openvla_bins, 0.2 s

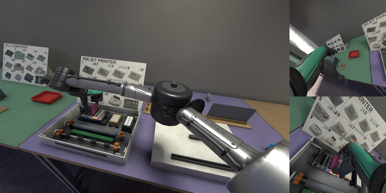R -259 47 517, -8 82 57, 23 -55 81, 30, tips 14 15 125, 15 74 125, 6 45 62, -10 43 56, -22 42 51. L -522 -87 188, -18 60 78, 30 79 -54, 96, tips 15 12 123, 21 -106 124, 4 -106 125, -13 -107 122, -28 -104 102. Base. Camera 439, 6 -83 -56

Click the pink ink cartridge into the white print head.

128 131 130 128 128 128 40 128 128 128 128 128 128 128 128 128 128 128 128 128 128 128 128 128 128 128 128 128 255 128 128 128 128 128 128 128 128 128 128 128 128 128 128 128 128 128 128
